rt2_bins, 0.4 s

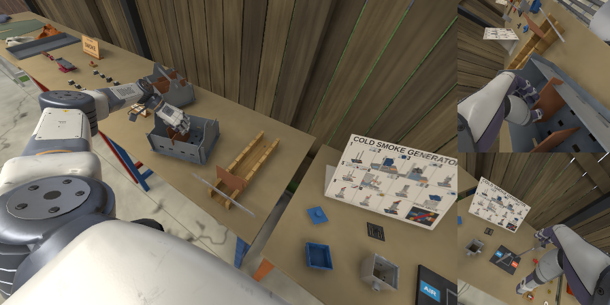R 363 -468 508, 0 0 -100, 100 0 0, 96, tips 15 -12 123, 21 106 124, 4 106 125, -13 107 122, -28 104 102. L 515 565 129, 27 1 -96, -10 100 -1, 19, tips 15 -30 125, 21 -63 126, 4 -63 125, -13 -63 122, -27 -65 109. Head 33 50. Camera 115 42 717, 54 35 -77, 54 -84 0

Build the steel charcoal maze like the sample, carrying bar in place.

0 128 128 128 128 128 128 0 128 128 128 128 128 128 128 128 128 128 128 128 128 128 128 123 105 162 126 132 153 205 128 128 128 128 128 128 128 128 128 128 128 128 128 128 128 128 128
